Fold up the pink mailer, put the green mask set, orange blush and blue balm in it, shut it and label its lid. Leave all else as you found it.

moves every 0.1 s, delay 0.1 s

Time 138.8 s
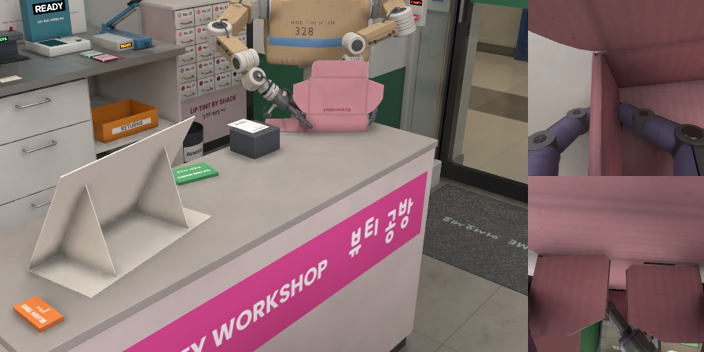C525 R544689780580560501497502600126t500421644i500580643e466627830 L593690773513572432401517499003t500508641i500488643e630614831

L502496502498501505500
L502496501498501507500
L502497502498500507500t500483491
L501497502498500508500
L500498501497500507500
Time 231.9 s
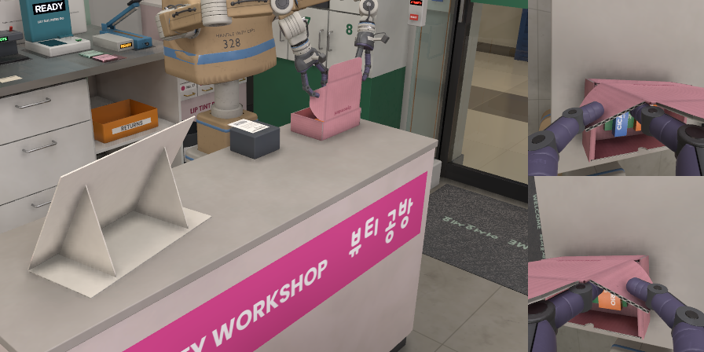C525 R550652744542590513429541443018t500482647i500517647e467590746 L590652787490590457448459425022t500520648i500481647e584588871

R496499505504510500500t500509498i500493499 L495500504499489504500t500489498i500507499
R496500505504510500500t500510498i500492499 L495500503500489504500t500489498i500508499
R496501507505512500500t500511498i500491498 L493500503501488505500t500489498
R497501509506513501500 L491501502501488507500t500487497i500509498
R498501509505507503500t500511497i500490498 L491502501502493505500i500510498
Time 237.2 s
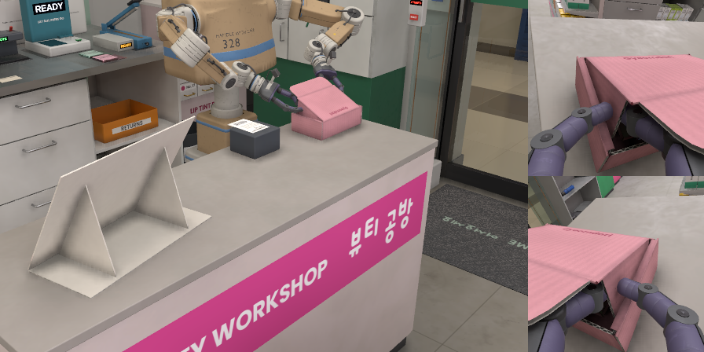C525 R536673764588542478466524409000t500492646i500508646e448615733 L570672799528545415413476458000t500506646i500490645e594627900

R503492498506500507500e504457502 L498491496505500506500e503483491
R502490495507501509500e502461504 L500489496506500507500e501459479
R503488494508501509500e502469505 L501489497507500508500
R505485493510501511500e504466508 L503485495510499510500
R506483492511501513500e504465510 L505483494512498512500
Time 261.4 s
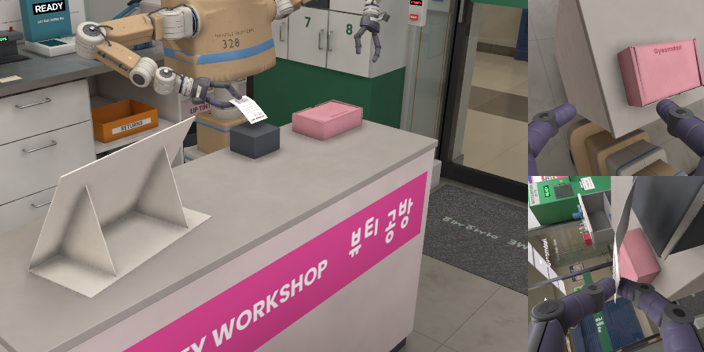C525 R485658742597526503475594524000t500493646i500506646e368615756 L599642821487583446425456450072t500545646i500456646e589582912

R542500525t500507497i500490495
R541500525t500508496i500488494
R541500525499501500500t500510495i500485493
R542500526t500512494i500483491
R541500525t500513493i500481490
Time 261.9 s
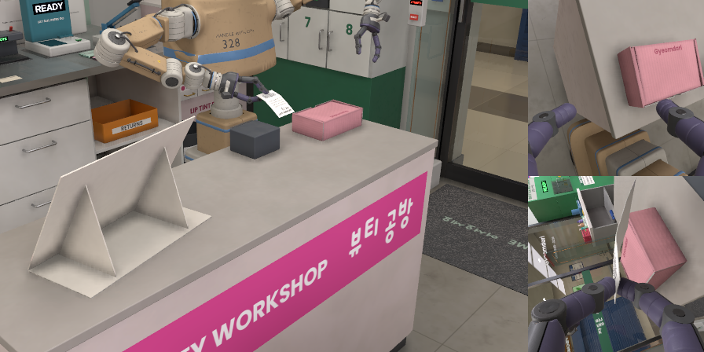C525 R508658755597526503475594524000t500493645i500506646e391617737 L599642821487583446425456450072t500545646i500456646e589582912

R541500525500501499500t500514492i500479488
R540500525
R540500525
R541499525t500514493e560508500
R540499524e557506505
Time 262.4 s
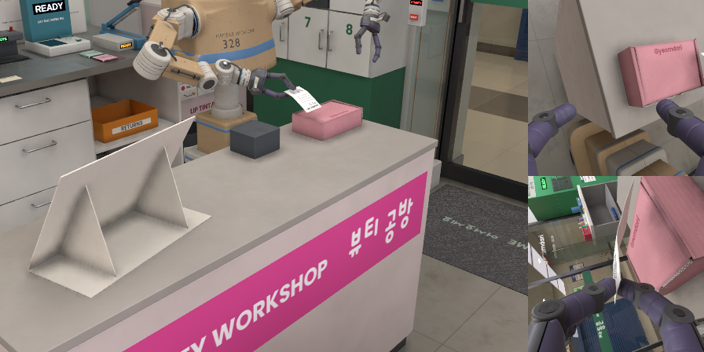C525 R531658769597525502475594524000t500494645i500505646e422625730 L599642821487583446425456450072t500545646i500456646e589582912

R541500525499501500500e556505509
R530500519e541503509
R514499510
Rt500512494i500482491
Rt500507497i500489495
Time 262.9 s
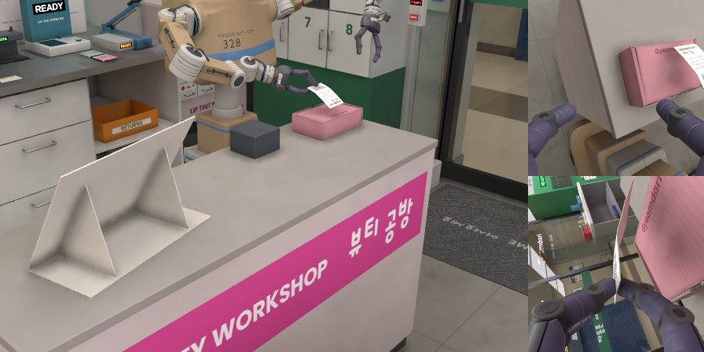C525 R549659779597525501476594524000t500494645i500505646e446627733 L600642821487583446425456450072t500545646i500456646e589582912

R498499499t500506497i500491496 L498498500
R499504499501500501500
R500514498503500502500t500506497
R500520498504501503500
R500520499503501503500
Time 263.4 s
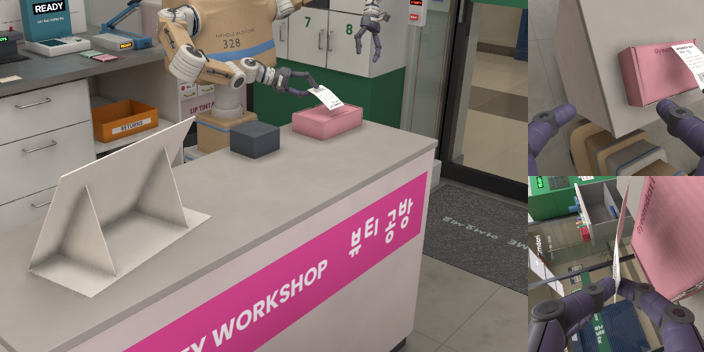C525 R549662778596526501474593526000t500493645i500506646e445628733 L599642821487583446425456450072t500545646i500456646e589582912

R499517500503500503500
R497514501503500503500
R497510501504500505500
R499507500508500508500
R499504499508500508500t500507497i500490496
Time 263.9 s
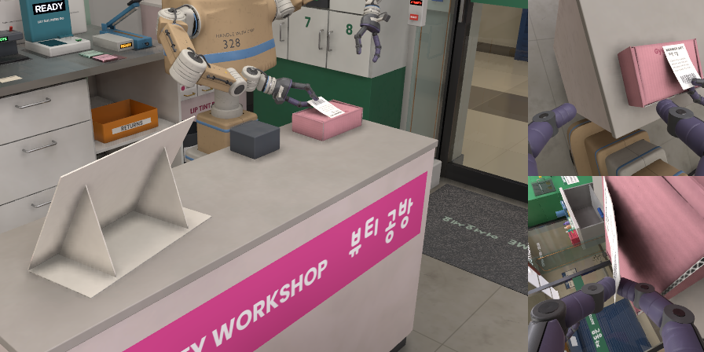C525 R549671778594533503468589532000t500493645i500506646e446631734 L599642821487583446425456450072t500545646i500456646e589582912

Rt500509496i500487494
R499499500501500501500t500507497i500490495
Ri500491496
hold
hold
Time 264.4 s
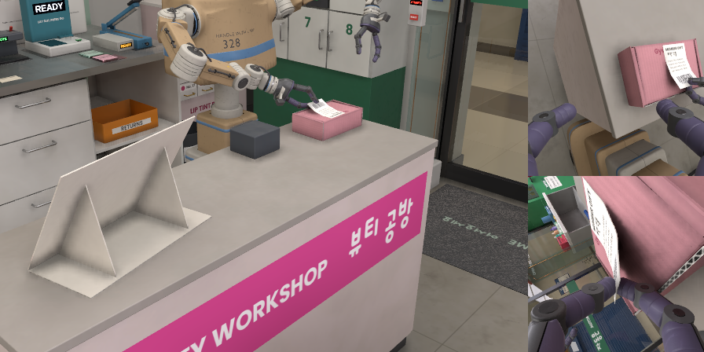C525 R549673778592539505462584539000t500493645i500506646e446627733 L599642821487583446425456450072t500545646i500456646e589582912

hold
R498499500
R497499500
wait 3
R500499499505500505500t500503499i500495498e506484499
R501499498511500511500t500499500i500499500
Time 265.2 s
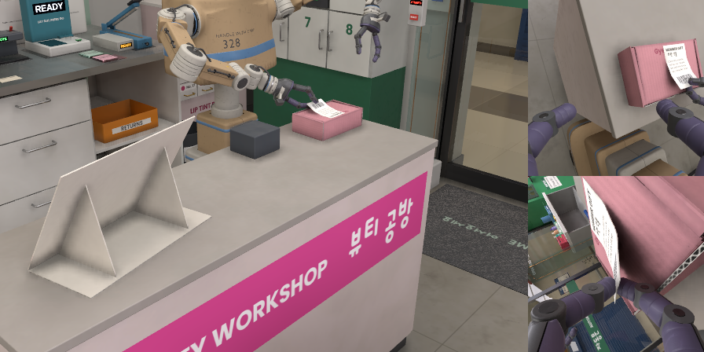C525 R549673778592539505462584538000t500493645i500506646e446627733 L599642821487583446425456450072t500545646i500456646e589582912

R502498498513500514500t500498500i500502500
R502498498513500514500t500496500i500504500
R502498497513500513500t500489500i500512500
R502498497513500513500t500483500i500522500
R501498496513500514500t500486500i500523499
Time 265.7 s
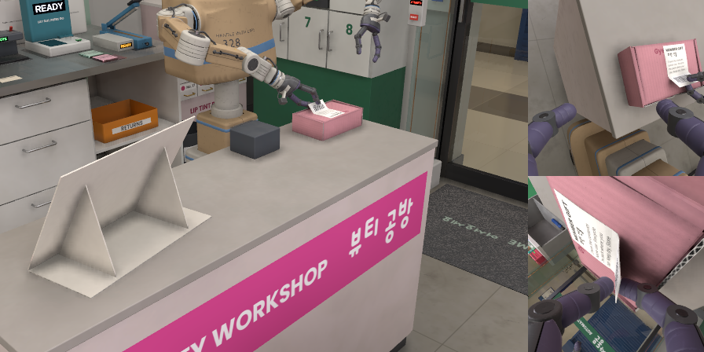C525 R550673777581556516445563555004t500488646i500509646e450614733 L599642821487583446425456450072t500545646i500456646e589582912

R502499497513500513500i500519499
R502499497513500513500i500513499
R502499496513500513500
R503500496513500513500i500503500
R503501496513500513500i500499500
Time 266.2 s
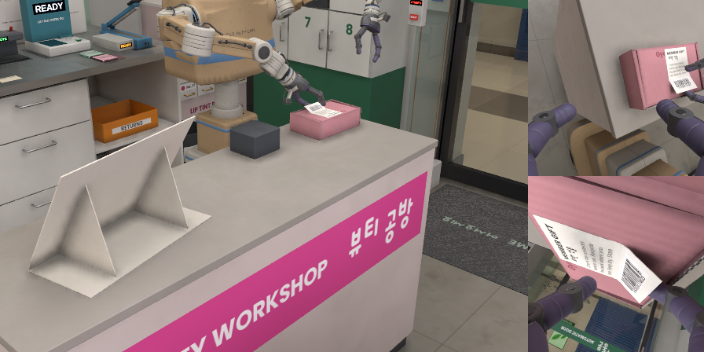C525 R551674775565569532433532567043t500474646i500534645e455609735 L599642821487583446425456450072t500545646i500456646e589582912

R502502497513500513500i500496501
R501503498513500513500i500493501
R501504499513500513500i500492501
R500503499511500512500i500492500
R499502500507500507500i500492500
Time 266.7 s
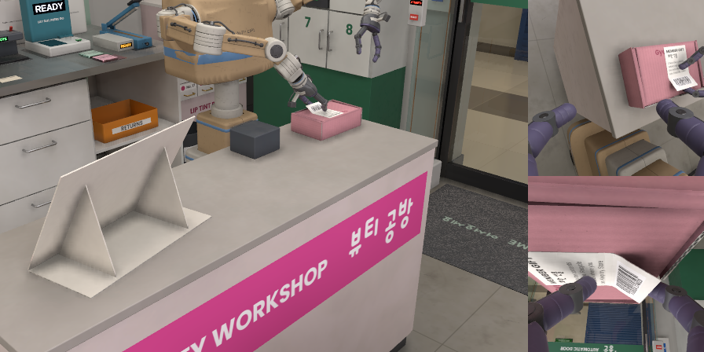C525 R553676774547573550429497571041t500474646i500532646e464610740 L599642821487583446425456450072t500545646i500456646e589582912

Rt500504499i500493498
Rt500511497i500484496
R498503500500500501500t500517495i500476492
Rt500513496i500478493
Rt500504499i500486496
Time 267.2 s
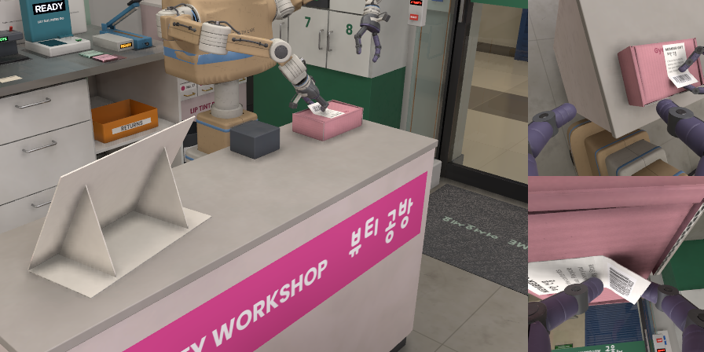C525 R553676774542572555430488570020t500484643i500520644e467610742 L599642821487583446425456450072t500545646i500456646e589582912

R497501500t500501501i500498501
R497501501499500501500t500498502i500502502
R497502502496500505500t500492503i500509503
R496502505493500510500t500480503i500519503
R495501507492500512500t500475502i500524503
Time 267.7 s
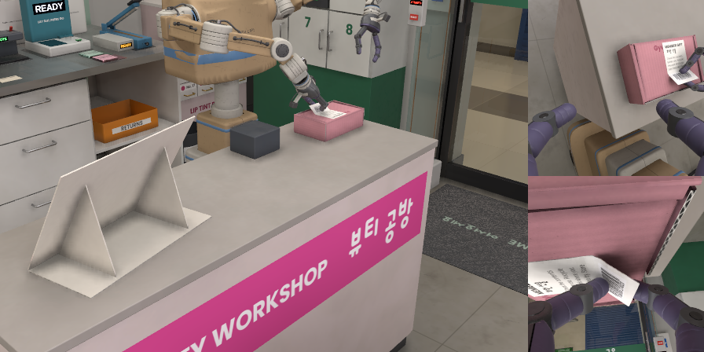C525 R553676774540575553430487571015t500484644i500516644e468609743 L599642821487583446425456450072t500545646i500456646e589582912

R495501507491500512500t500472503i500527503
R495501506490500511500t500470503i500529502
R494502505491500510500t500470502i500527500
R496504503494501506500t500472501i500508499
R496503501t500475501i500498500
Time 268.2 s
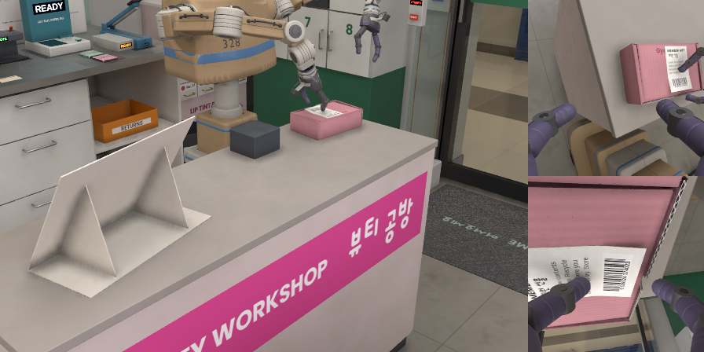C525 R551675777524588540433486573061t500467644i500544647e478600752 L599642821487583446425456451072t500545646i500456646e589582912

R496496500498499500500t500478501i500494500
R497489498497498498500i500495500
R505489492496497495500t500497500
R511495486494497494500t500512501
R513504484494497494500t500516501
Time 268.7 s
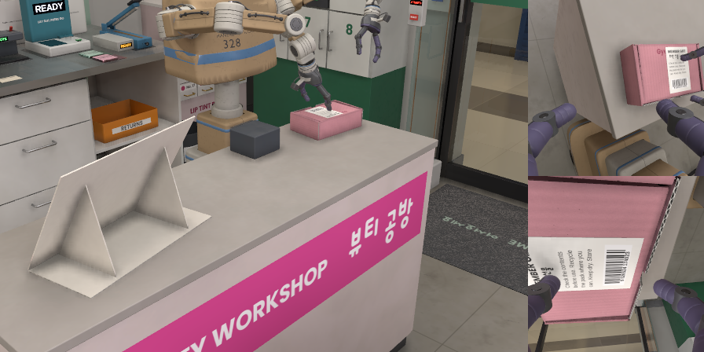C525 R552672775526590535431492572083t500442645i500542646e477596753 L600642821487583446425456450072t500545646i500456646e589582912

R511509486495498495500
R505511493497499497500t500507500
R500510498
R498507500
R497507501
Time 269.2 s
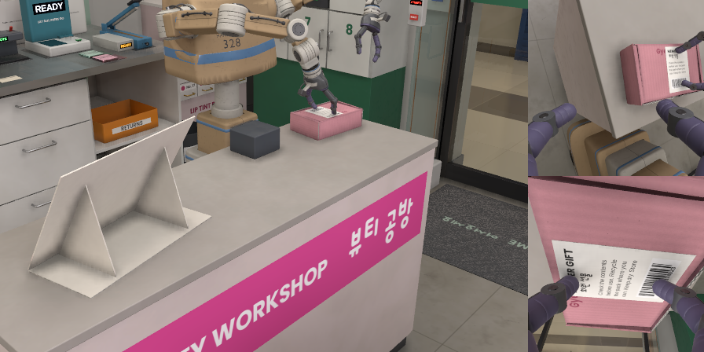C525 R557676770531590529429503570066t500459646i500541646e479599754 L599642821487583446425456450072t500545646i500456646e589582912

hold
R497507501i500500501
hold
R497507501
Rt500499501
hold
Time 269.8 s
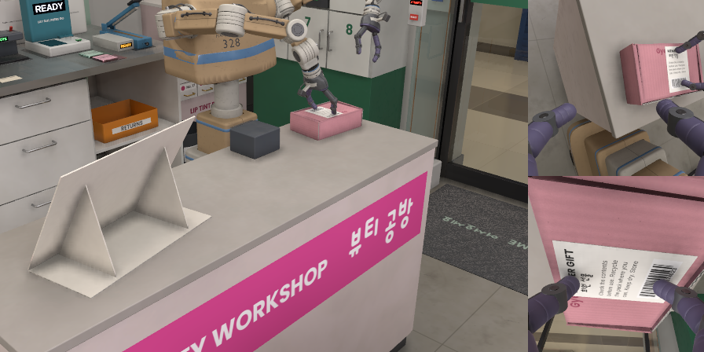C525 R557676770532590529429503570066t500459646i500542646e479599754 L599642821487583446425456450072t500545646i500456646e589582912

R497504501t500491501i500507501
R496492501t500480501i500521501
R494478502t500461497i500538498
R488463503t500471498i500530498e490474498
R480458504t500487499i500515498
R476457505t500497500i500502500
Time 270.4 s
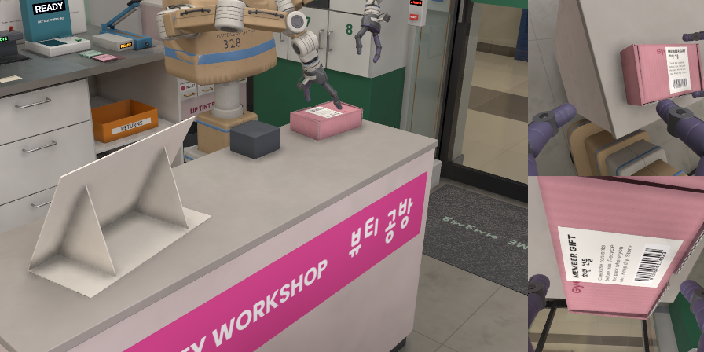C525 R555668770531591529429502570126t500426645i500573646e476593753 L600642821487583446425456450072t500545646i500456646e589582912

R479462504t500500501i500498501
R487478502t500501501
R495493501
hold
hold
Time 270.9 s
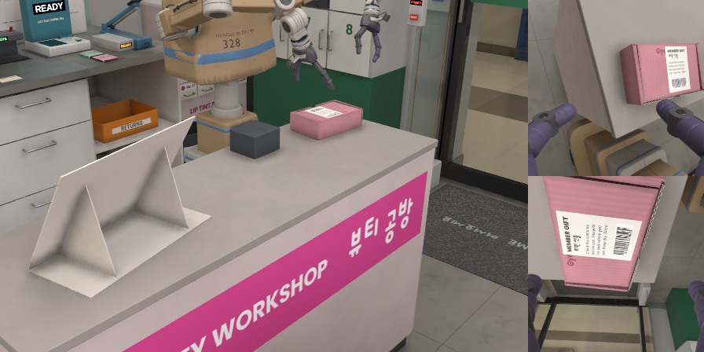C525 R547653772531591529429502570126t500425646i500574646e469583750 L599642821487583446425456450072t500545646i500456646e589582912

hold
hold
hold
hold
hold
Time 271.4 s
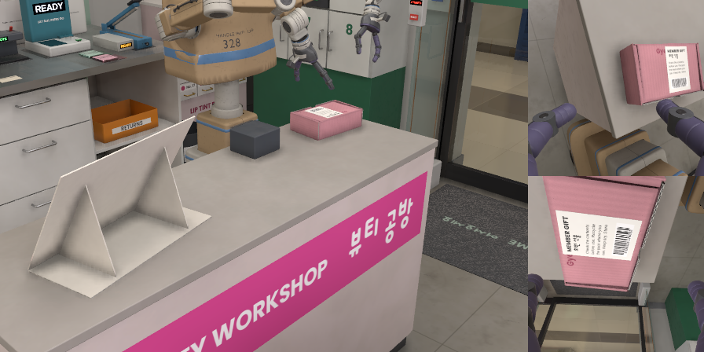C525 R548653772531591529429502570126t500425646i500574646e469583750 L599642821487583446425456450072t500545646i500456646e589582912

hold
hold
hold
hold
hold
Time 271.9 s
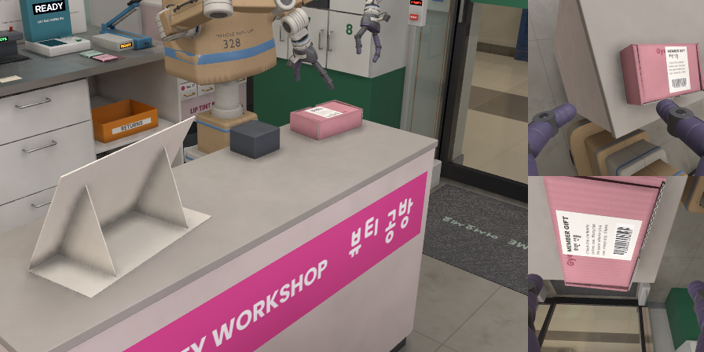C525 R548653772531591529429502570126t500425646i500574646e469583750 L599642821487583446425456450072t500545646i500456646e589582912

done
